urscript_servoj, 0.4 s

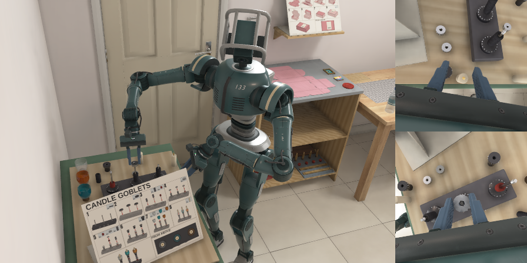R joints 78 45 -83 90 -94 60 -9, 567 -157 1022, 30 39 -87, 80 -60 0, 30. L joints 57 37 -76 121 -140 68 43, 437 25 986, 46 -40 -79, -65 -76 1, 45. Torso joints 485. Base. Camera 1420 933 2115, -63 -54 -56, -67 75 3
servoj([1.3570, 0.7899, -1.4429, 1.5782, -1.6444, 1.0392, -0.1649]) # right
rq_move(187) # right
servoj([0.9972, 0.6423, -1.3327, 2.1167, -2.4425, 1.1868, 0.7471]) # left
rq_move(150) # left
set_torso([0.485])
set_base([0.000, 0.000, 0.0000])

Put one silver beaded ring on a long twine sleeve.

servoj([1.2800, 0.7727, -1.4656, 1.5415, -1.6879, 0.9598, -0.1870]) # right
rq_move(208) # right
